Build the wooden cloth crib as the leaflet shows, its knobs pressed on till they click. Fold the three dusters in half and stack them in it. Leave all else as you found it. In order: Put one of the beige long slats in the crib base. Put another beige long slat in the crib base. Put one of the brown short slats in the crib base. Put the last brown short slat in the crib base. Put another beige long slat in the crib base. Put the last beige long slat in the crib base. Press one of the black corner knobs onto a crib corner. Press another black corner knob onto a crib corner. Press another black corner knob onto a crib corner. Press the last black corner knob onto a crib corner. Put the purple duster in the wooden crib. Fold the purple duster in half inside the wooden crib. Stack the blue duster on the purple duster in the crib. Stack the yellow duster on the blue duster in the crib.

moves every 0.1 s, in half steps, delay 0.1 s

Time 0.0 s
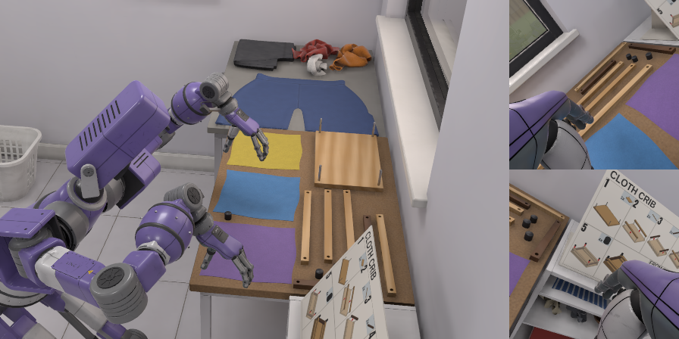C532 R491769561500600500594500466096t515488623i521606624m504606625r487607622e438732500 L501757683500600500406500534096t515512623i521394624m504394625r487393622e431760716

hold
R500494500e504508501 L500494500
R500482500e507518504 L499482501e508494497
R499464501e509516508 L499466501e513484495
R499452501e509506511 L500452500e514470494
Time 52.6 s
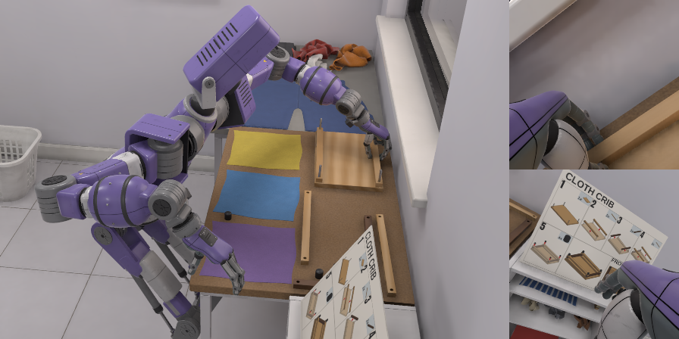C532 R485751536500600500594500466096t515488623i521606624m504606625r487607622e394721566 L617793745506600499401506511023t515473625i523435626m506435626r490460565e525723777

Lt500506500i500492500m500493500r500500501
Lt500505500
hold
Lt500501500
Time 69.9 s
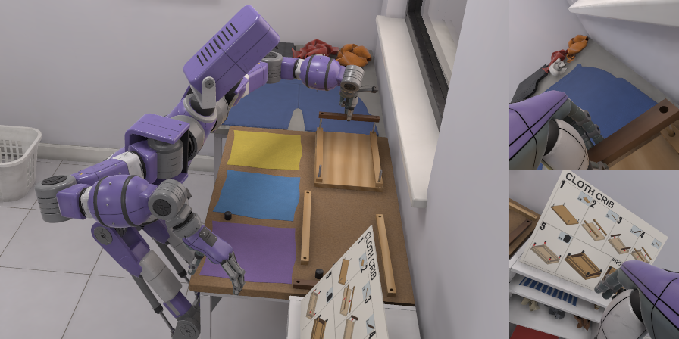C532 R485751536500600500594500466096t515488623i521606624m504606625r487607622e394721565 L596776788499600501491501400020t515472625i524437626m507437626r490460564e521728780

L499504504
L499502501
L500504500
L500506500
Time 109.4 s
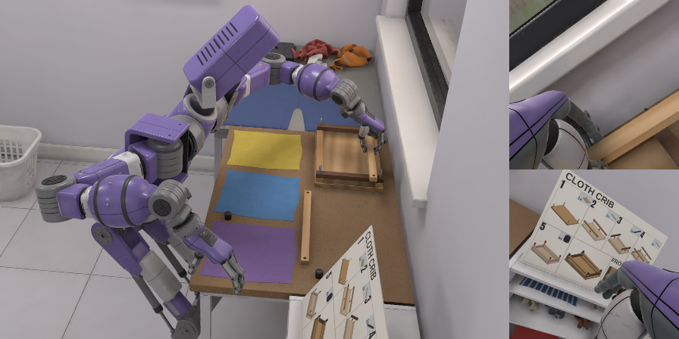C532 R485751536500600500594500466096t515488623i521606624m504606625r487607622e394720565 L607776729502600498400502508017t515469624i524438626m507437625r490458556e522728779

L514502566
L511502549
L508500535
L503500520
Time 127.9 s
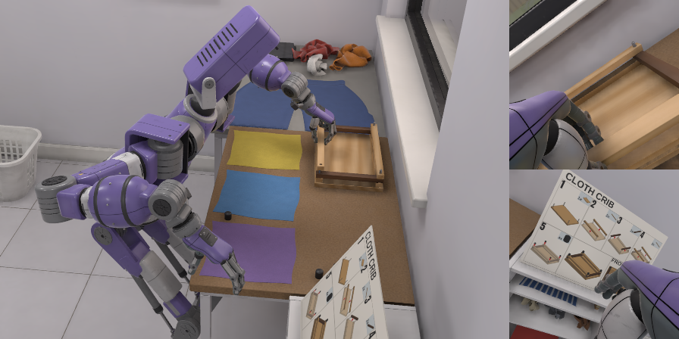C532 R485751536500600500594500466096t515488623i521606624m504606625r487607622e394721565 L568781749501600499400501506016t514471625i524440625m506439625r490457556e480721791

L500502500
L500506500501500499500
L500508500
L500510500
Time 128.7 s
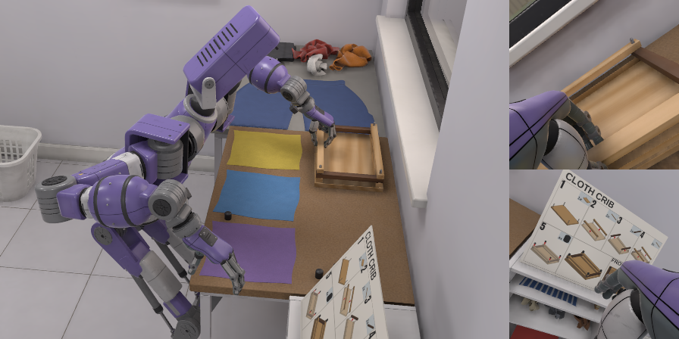C532 R485751536500600500594500466096t515488623i521606624m504606625r487607622e394721565 L568785750502600499400502507016t514471625i524440625m506439625r490457556e480722791

L500504500
hold
L500502500
hold
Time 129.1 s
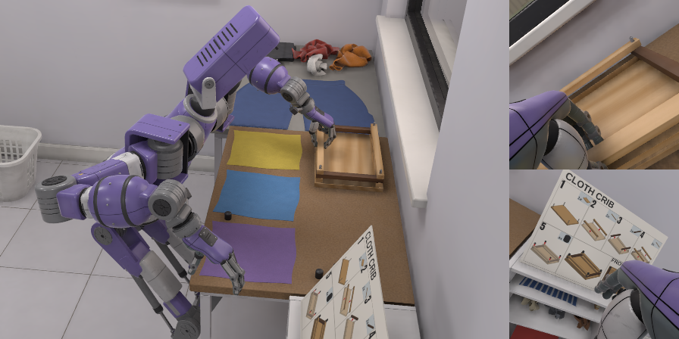C532 R485751536500600500594500466096t515488623i521606624m504606625r487607622e394721565 L568785750502600500400503507016t514471625i524440625m506439625r490457556e480722791

hold
Lt502489497i499506498m500505498
Lt500501500i500501500m500501500
Li500499500m500499500
Lt500501500i500498500m500498500
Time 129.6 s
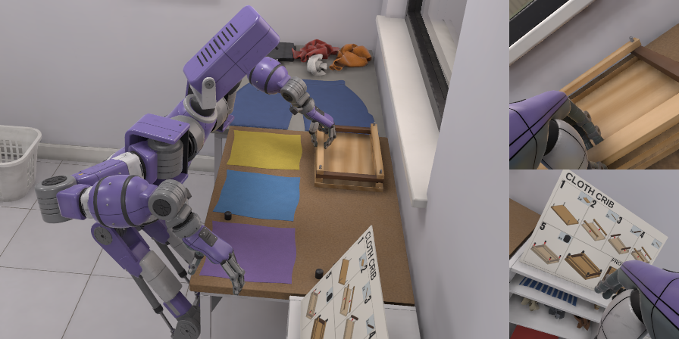C532 R485751536500600500594500466096t515488623i521606624m504606625r487607622e394721565 L568785749502600500400502507018t514472625i524439625m506439625r490457556e480722791

Lt500501500i500498500m500498500
Lt500502500i500497500m500497500
Lt501507500i500491500m500492500r500502504
Li500491500m500491500r500501505
Lt501504500r500501505
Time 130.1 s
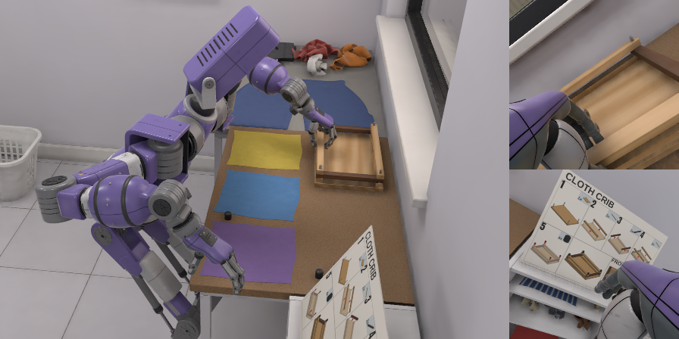C532 R485751536500600500594500466096t515488623i521606624m504606625r487607622e394721565 L568786749502600500400502507029t514477625i524433626m506432625r490458558e480722791

Lt501501499m500497500r500501505
Lr500501505
Lr500501504
hold
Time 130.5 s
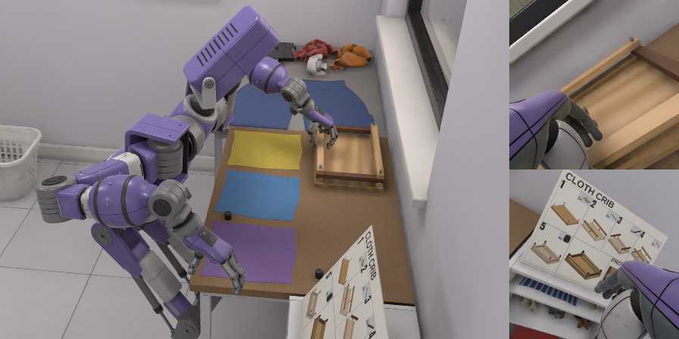C532 R485751536500600500594500466096t515488623i521606624m504606625r487607622e394721565 L568786750502600500400502507036t515479624i524428626m506428625r490459564e480722791

Lt500499500
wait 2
L500486500
L501470499
L505456489500502500500e503504500
L511456471500506500500
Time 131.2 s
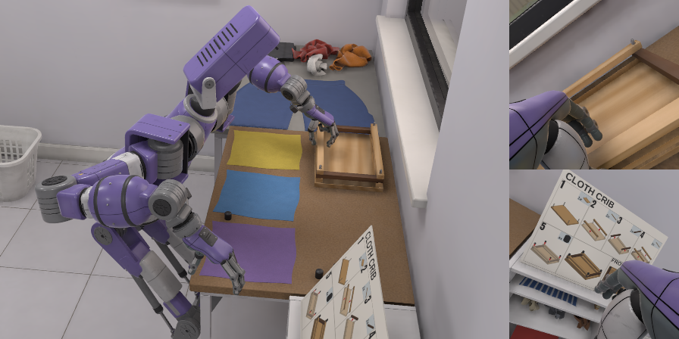C532 R485751536500600500594500466096t515488623i521606624m504606625r487607622e394721565 L569783749503600500400503507035t515478624i524428626m506428625r490459566e480721791

L521464440500510500500
L529476409500516503500
L535484395500518503500
L536486390501518501500
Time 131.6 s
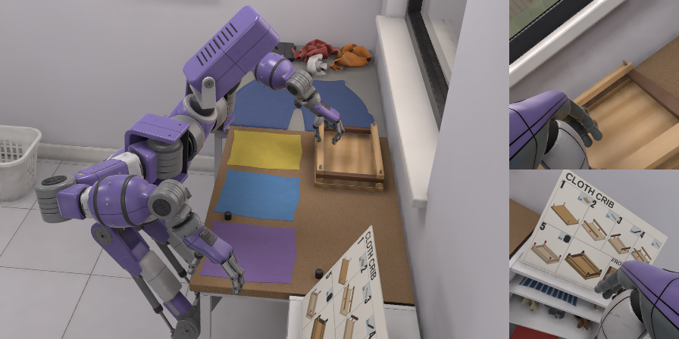C532 R485751536500600500594500466096t515488623i521606624m504606625r487607622e394721565 L572775738502600499401502513035t515478624i524428626m506428625r490459566e489722790

L536486390500518500500
L533486390500518500500
L533486390500518500500
L530488390500520500500
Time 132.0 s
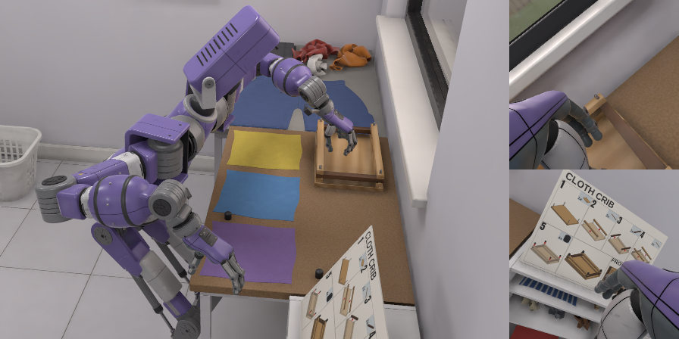C532 R485751536500600500594500466096t515488623i521606624m504606625r487607622e394721565 L579772716501600500403501526035t515478624i524428626m506428625r490459566e511724785

L522494391500522500500e591502443
L510500388500524500500
L501506387500526500500
L493514386500528500500
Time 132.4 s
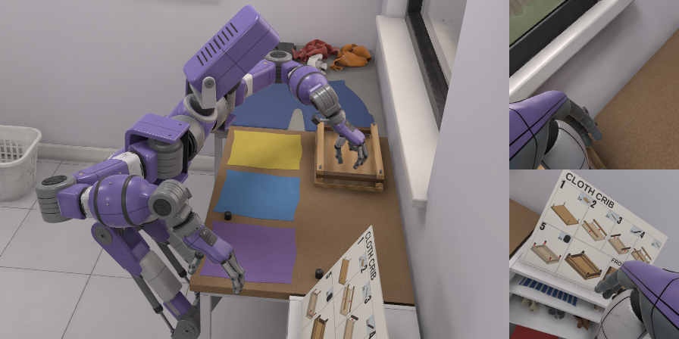C532 R485751536500600500594500466096t515488623i521606624m504606625r487607622e394721565 L584771694500600500408500540035t515478624i524428626m506428625r490459566e531725773

L492514387500530500500
L489512387500530500500e559506427
L488514386497528500500e555504420
L489514387499528499500e549506417
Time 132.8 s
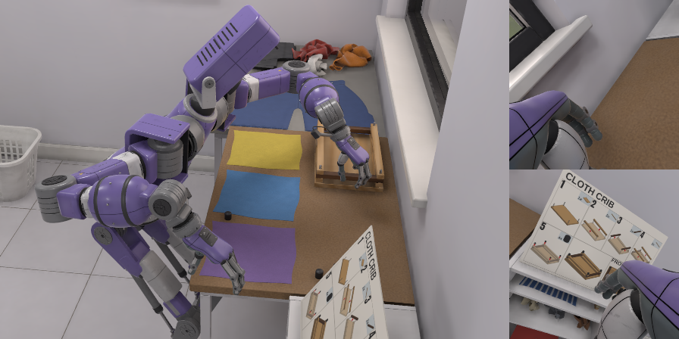C532 R485751536500600500594500466096t515488623i521606624m504606625r487607622e394721565 L582774670500600501419499558035t515478624i524428626m506428625r490459566e544728758

L491514388499528499500e544512414
L489514387500528500500e539510410
L489514387500528500500e533508407
L489514384500530500500e528508402
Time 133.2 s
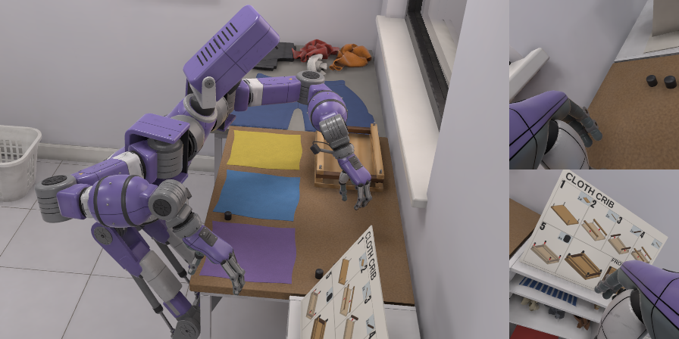C532 R485751536500600500594500466096t515488623i521606624m504606625r487607622e394721565 L580777647500600500432500573035t515478624i524428626m506428625r490459566e554729740

L491516386499530499500e521510401
L489518387497528500500e514512402
L489526393499522499500e505520405
L488534397499518499500e499518402
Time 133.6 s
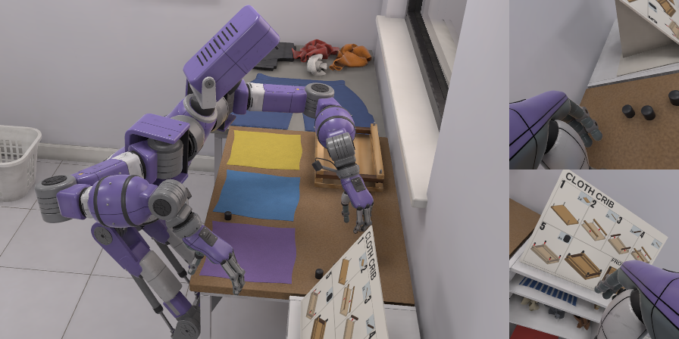C532 R485751536500600500594500466096t515488623i521606624m504606625r487607622e394721565 L578780624500600500448500586035t515478624i524428626m506428625r490459566e559731720

L490536410499514499500
L493534424499510499500
L496526446499506499500
L496520463500504500500
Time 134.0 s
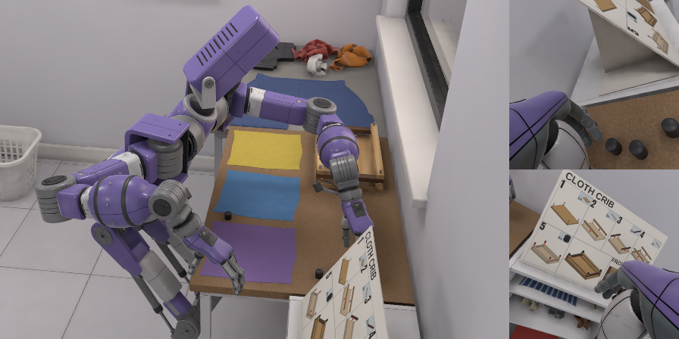C532 R485751536500600500594500466096t515488623i521606624m504606625r487607622e394721565 L576787605500600500458500591035t515478624i524428626m506428625r490459566e558735701

L500510480
hold
L500500500
hold
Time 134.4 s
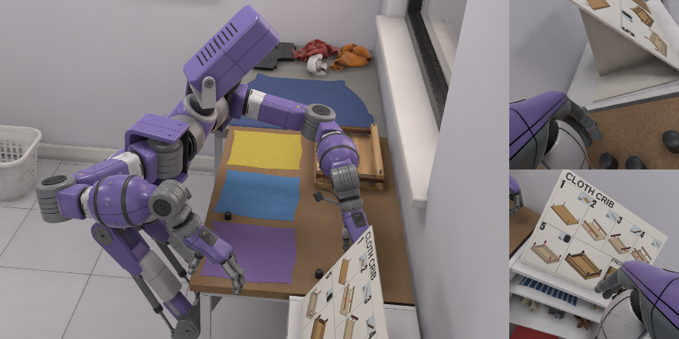C532 R485751536500600500594500466096t515488623i521606624m504606625r487607622e394721565 L576789599500600501459500591035t515478624i524428626m506428625r490459566e556736696

hold
hold
L500506500
L500512500
L500518500
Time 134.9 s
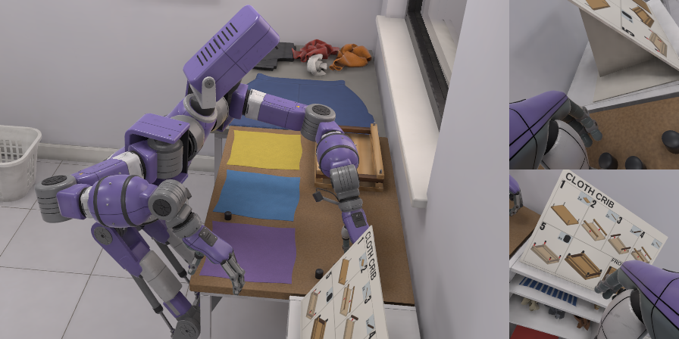C532 R485751536500600500594500466096t515488623i521606624m504606625r487607622e394721565 L576790600500600500459500591035t515478624i524428626m506428625r490459566e556737696

L503524500
L503526500
L501526499497500500500
L499522499
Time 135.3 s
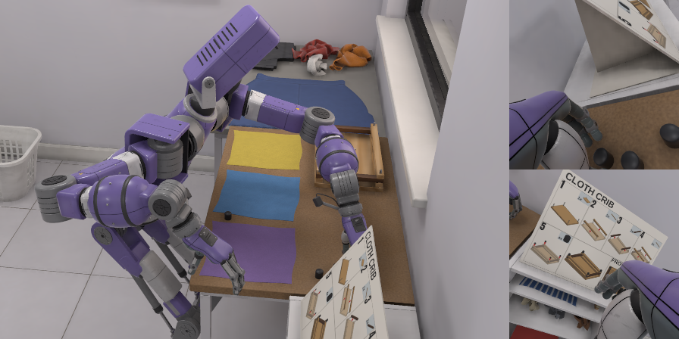C532 R485751536500600500594500466096t515488623i521606624m504606625r487607622e394721565 L576794600500600500459500591035t515478624i524428626m506428625r490459566e556739696

L500516500
hold
L500504500
hold
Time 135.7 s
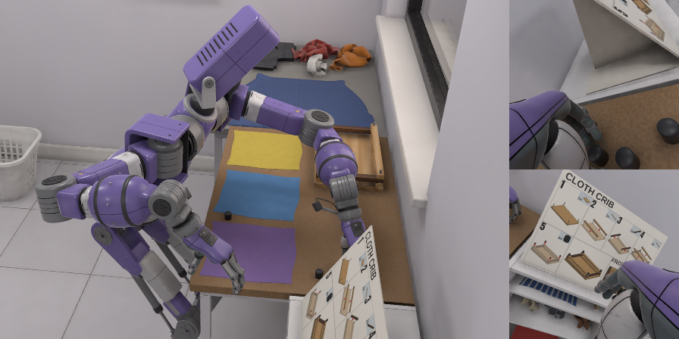C532 R485751536500600500594500466096t515488623i521606624m504606625r487607622e394721565 L576797599500600499459501591035t515478624i524428626m506428625r490459566e555741696

Lt500496500i500506500m500505500
hold
Lt500496500i500506500m500505500
Lt500496500i500506500m500506500
Li500506500m500505500
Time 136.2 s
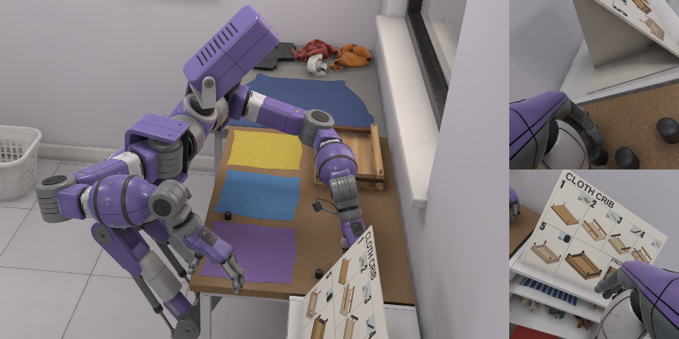C532 R485751536500600500594500466096t515488623i521606624m504606625r487607622e394721565 L576798599500600499459501591027t515475624i524434626m506432625r490459566e555741696

Lt500496500i500506500m500506500
Lt500496500i500507500m500506500
Lt500496500i500506500m500506500
Lt500501500m500501499
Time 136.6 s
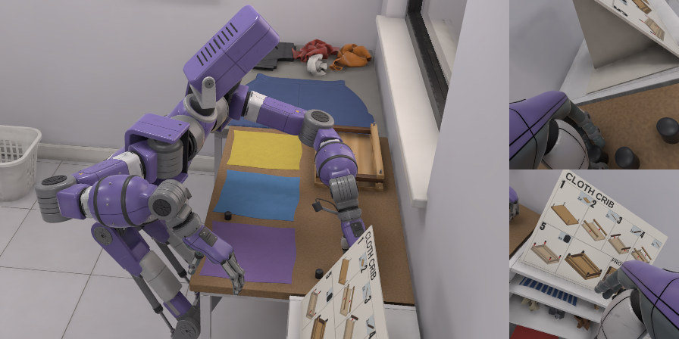C532 R485751536500600500594500466096t515488623i521606624m504606625r487607622e394721565 L576798599500600499459501591017t515471624i524440626m506438626r490459566e555741696

Lt500492498i499504498m500503498
Lt501484496i498506497m500506497r500500497
Lt502481494i498506497m499507497
Lt502486496i499505498m499506498r500500497
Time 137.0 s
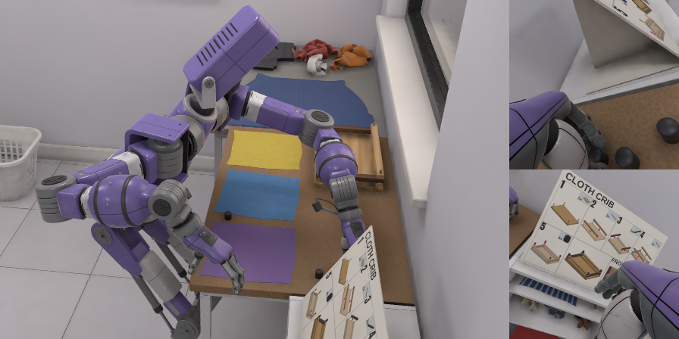C532 R485751536500600500594500466096t515488623i521606624m504606625r487607622e394721565 L576798599500600499459501591015t515471624i524443626m507440625r490459565e555741696

Lr500500497
Lt501489497i499506498m500507497
Lr500500497
hold
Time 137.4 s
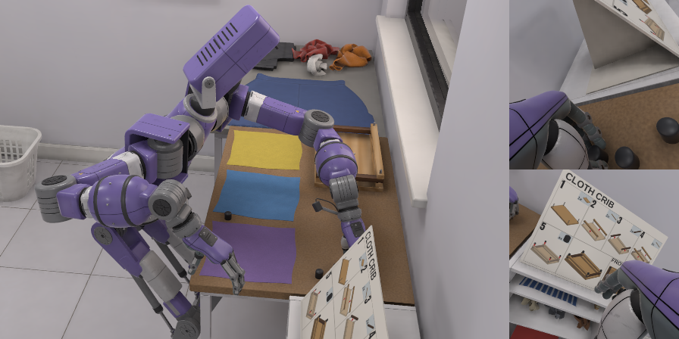C532 R485751536500600500594500466096t515488623i521606624m504606625r487607622e394721565 L576798599500600499459501591014t516470624i524442626m506439626r490459561e555741696

Lr500499497
hold
hold
L501484501r500499498
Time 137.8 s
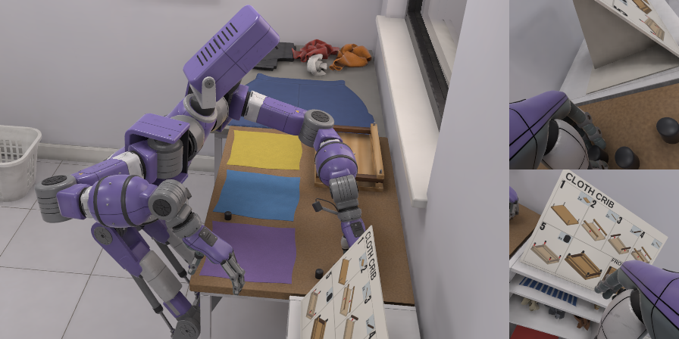C532 R485751536500600500594500466096t515488623i521606624m504606625r487607622e394721565 L576798599500600499459501591014t515470624i524442626m506440625r490458558e555741696

L500468503501498499500
L502450507501496499500e509464505
L500442517503494500500e509464517
L507444545501488501500e512468542
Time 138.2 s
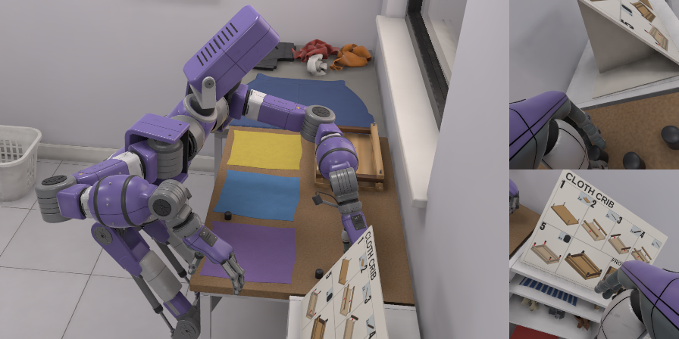C532 R485751536500600500594500466096t515488623i521606624m504606625r487607622e394721565 L576790600501600500458500591014t515470624i524442626m506440625r490458556e556738697

L510454573501484501500e513474570
L515464594500482500500t501487497i498507498r500499500e510478590
L515472603500482500500t501485495i498508497m500508496e505484593
L518476606500480500500t501483495i498509497m500509496e498486598
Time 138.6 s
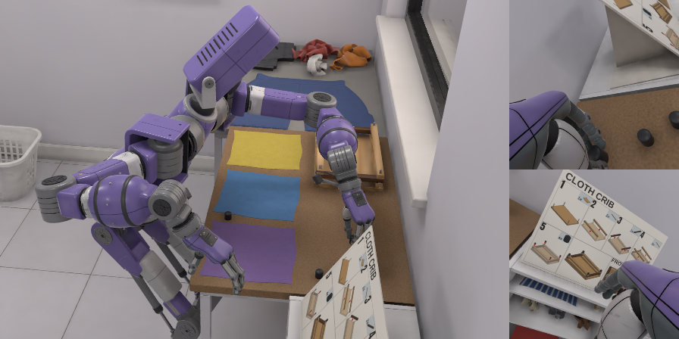C532 R485751536500600500594500466096t515488623i521606624m504606625r487607622e394721565 L578781616501600500448500585014t515470624i524442626m506440625r490457556e559732709

L516476610501480501500t501482494e491486602
L516476607501480501500e485484596
L516476607501480501500e479486594
L518476606501480501500e474486591
